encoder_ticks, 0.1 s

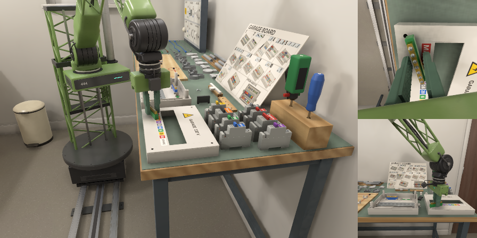R joints 3 44 86 0 50 6, 955 -51 37, 0 0 -100, 16 99 0, 21. Torso joints 558. Base. Camera 1594 -394 377, -73 51 -45, 57 82 0
2086,2551,3026,2050,2614,2115,21,558,0,0,2048

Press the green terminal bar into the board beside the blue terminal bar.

2085,2551,3026,2043,2615,2121,0,558,0,0,2048
